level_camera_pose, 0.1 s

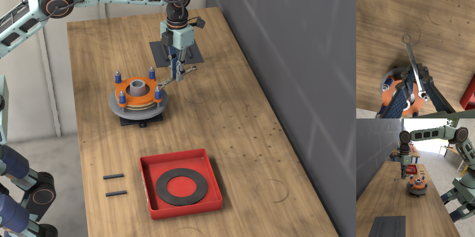R -12 1094 1583, -1 100 0, 66 1 -75, 12. Base. Camera 1231, 0 63 78, 100 1 0
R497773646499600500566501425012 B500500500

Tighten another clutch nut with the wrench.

R497773646499600500567501425000
